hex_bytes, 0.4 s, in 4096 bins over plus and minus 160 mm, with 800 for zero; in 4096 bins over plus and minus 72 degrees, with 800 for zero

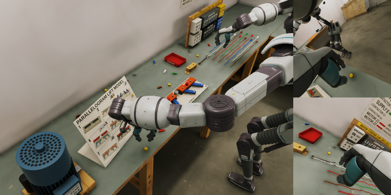R 592 933 1673, -1 100 -1, -62 0 78, 39, tips 21 28 153, 34 87 155, 9 88 154. L -11 989 786, 0 100 2, -97 0 -23, 30, tips 21 -33 154, 34 -83 155, 9 -83 154. Base. Camera 1085, 0 67 74, 100 0 0

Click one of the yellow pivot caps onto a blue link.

74882D7E9800800800ACE80080080080080080080080080086D7BD9E97FA80589DC05800800800800800800800800800800800800
